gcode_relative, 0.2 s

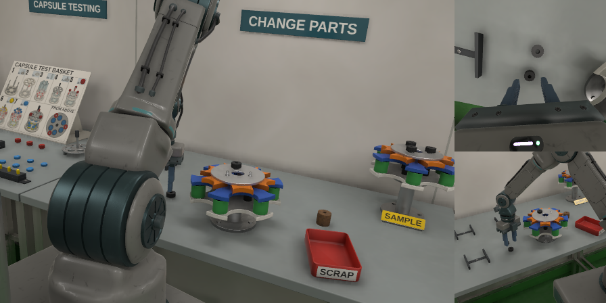R 510 296 58, 0 1 -100, 48 -88 -1, 42. Base. Camera -243 -330 476, 83 47 -30, 52 -85 8

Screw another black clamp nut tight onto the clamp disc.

G91 G1 X-0.2 Y0.5 Z-8.3 A-0.1 B0.1 C3.3 S42.2
